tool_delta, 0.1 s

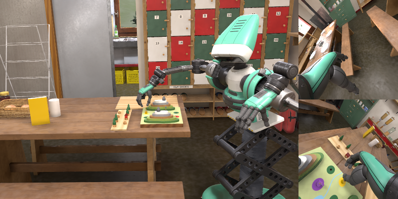R -49 592 1869, -4 100 0, -96 -4 -27, 23, tips 15 27 124, 24 66 125, 6 66 125, -10 40 66, -21 39 59. L 354 408 998, 1 100 0, 96 -1 27, 96, tips 15 12 123, 21 -106 124, 4 -106 125, -13 -107 122, -28 -104 102. Base. Camera 693, -1 29 96, 100 3 0

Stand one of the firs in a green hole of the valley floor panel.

R461545502499500500501t500500500i500499500m500500500r500501500l500500500 L500500500 B500500500
